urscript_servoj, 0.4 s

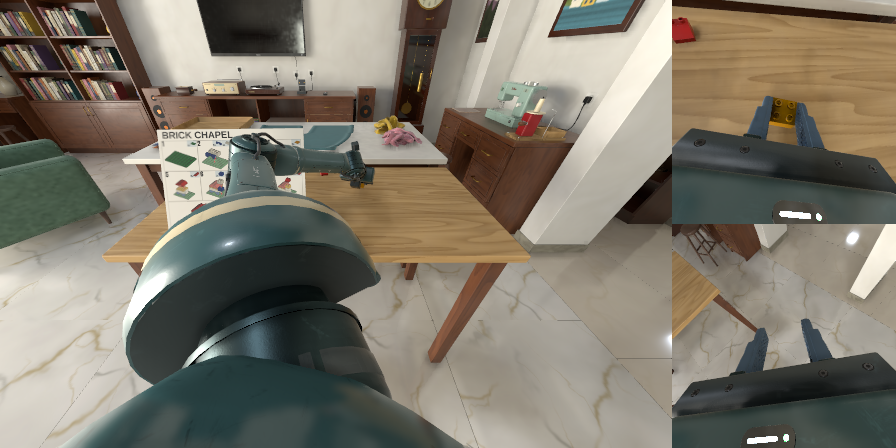R joints 90 66 -45 106 -87 84 12, 494 -283 1117, 66 38 -65, 50 -87 -1, 45. L joints 68 92 -86 75 -132 37 63, 429 772 814, 48 61 -63, 79 -62 -1, 30. Torso joints 259. Base. Head 69 37. Camera 61 81 1200, 29 74 -61, 93 -36 0
servoj([1.5632, 1.1511, -0.7930, 1.8506, -1.5187, 1.4582, 0.2099]) # right
rq_move(150) # right
servoj([1.1909, 1.5982, -1.5017, 1.3076, -2.2983, 0.6507, 1.1060]) # left
rq_move(185) # left
set_torso([0.259])
set_base([0.000, 0.000, 0.0000])
set_head([1.2021, 0.6507])

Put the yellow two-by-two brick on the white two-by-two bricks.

servoj([1.5611, 1.1525, -0.7931, 1.8527, -1.5189, 1.4562, 0.2103]) # right
servoj([1.3748, 1.7273, -1.4557, 1.5209, -2.0921, 0.7396, 0.7304]) # left
rq_move(213) # left
set_torso([0.260])
